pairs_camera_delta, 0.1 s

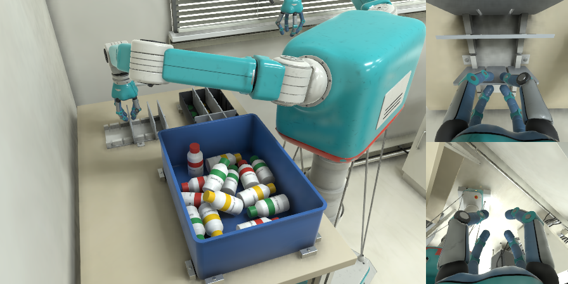R 303 -438 1363, 4 80 60, 99 -13 11, 42, tips 0 -28 123, 27 0 123, 0 28 123, -28 0 123. L -278 -89 1143, 1 80 60, 89 27 -37, 20, tips 0 16 123, 16 0 124, 0 -17 123, -16 0 124. Base. Camera 693, -1 -80 -60

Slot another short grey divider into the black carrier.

R: position x=+0 y=+0 z=+0 grip=-1 thumb thumb_x=+0 thumb_y=+0 thumb_z=+0 index index_x=+0 index_y=+0 index_z=+0 middle middle_x=+0 middle_y=+0 middle_z=+0 ring ring_x=+0 ring_y=+0 ring_z=+0 | L: position x=+0 y=-1 z=+0 rotation rx=+0.1 ry=+0.0 rz=+0.0 grip=-9 thumb thumb_x=+0 thumb_y=-5 thumb_z=+0 index index_x=-6 index_y=+0 index_z=+0 middle middle_x=+0 middle_y=+5 middle_z=+0 ring ring_x=+6 ring_y=+0 ring_z=+0 | base forward=+0 left=+0 turn_left=+0.0
